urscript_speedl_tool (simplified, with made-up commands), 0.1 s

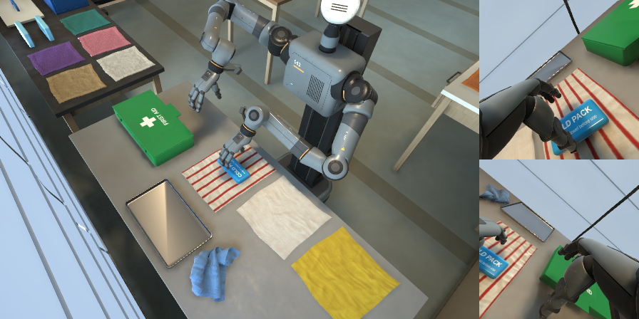R -108 856 944, 0 100 0, -77 0 -64, 96, tips 17 -13 122, 29 106 124, 6 107 125, -18 107 121. L -2 1007 782, 0 100 1, 79 -1 62, 88, tips 17 6 124, 28 -98 125, 6 -99 125, -17 -99 121. Base. Camera 1106, 2 80 60, 100 -3 0

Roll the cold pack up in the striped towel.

right: speedl(in_tool([0.039, -0.026, 0.034, 0.00, 0.00, 0.00]), a=5)
right: rq_move(25)
right: set_thumb([0.000, 0.047, 0.001])
right: set_index([-0.005, -0.047, 0.001])
right: set_middle([0.000, -0.048, 0.000])
right: set_ring([0.005, -0.048, 0.000])
left: speedl(in_tool([-0.049, 0.025, 0.000, 0.00, 0.00, 0.00]), a=5)
left: rq_move(63)
left: set_thumb([0.000, -0.051, 0.000])
left: set_index([-0.005, 0.049, 0.000])
left: set_middle([0.000, 0.051, 0.000])
left: set_ring([0.005, 0.051, 0.000])
set_base([0.000, 0.000, 0.00])
